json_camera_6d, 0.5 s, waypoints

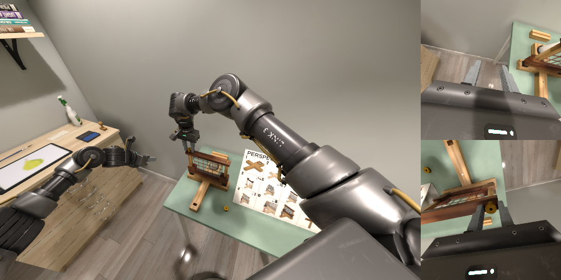R -111 47 742, 0 77 63, -93 -23 29, 31. L -321 94 746, 27 12 95, 93 24 -29, 43. Base. Head -23 39. Camera 1522, 0 -78 -63
{"right": {"position": [-0.111, 0.047, 0.742], "rotation": [-0.374, 0.589, -0.716, -0.927, -0.234, 0.292], "gripper": 0.031}, "left": {"position": [-0.321, 0.094, 0.746], "rotation": [0.262, -0.964, 0.049, 0.926, 0.237, -0.295], "gripper": 0.043}, "base": [0.000, 0.000, 0.000], "head": [-0.398, 0.683]}

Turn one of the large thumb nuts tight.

{"right": {"position": [-0.111, 0.047, 0.741], "rotation": [-0.320, 0.601, -0.732, -0.947, -0.199, 0.251], "gripper": 0.000}, "left": {"position": [-0.321, 0.094, 0.746], "rotation": [0.262, -0.964, 0.049, 0.926, 0.237, -0.295], "gripper": 0.043}, "base": [0.000, 0.000, 0.000], "head": [-0.398, 0.683]}
